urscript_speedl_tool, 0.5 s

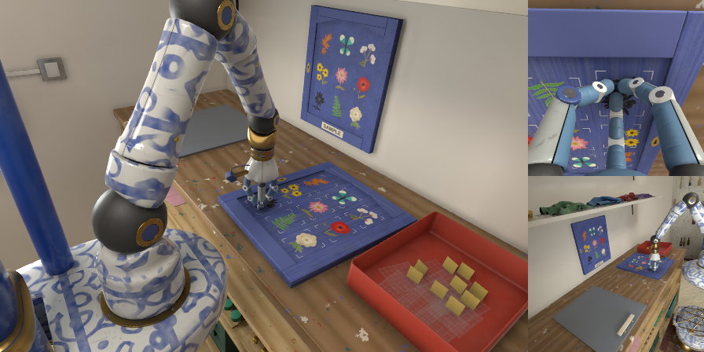R 8 563 758, 0 100 1, -5 -1 100, 7, tips 0 -12 146, 10 6 147, -10 6 147. Base. Camera 593, 2 53 85, 100 -3 0

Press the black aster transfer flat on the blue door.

speedl(in_tool([-0.075, 0.012, -0.031, 0.00, 0.00, 0.00]), a=5)
rq_move(236)
set_thumb([0.000, 0.000, 0.000])
set_index([0.000, 0.000, 0.000])
set_middle([-0.002, 0.001, 0.002])
set_base([0.000, 0.000, 0.000])
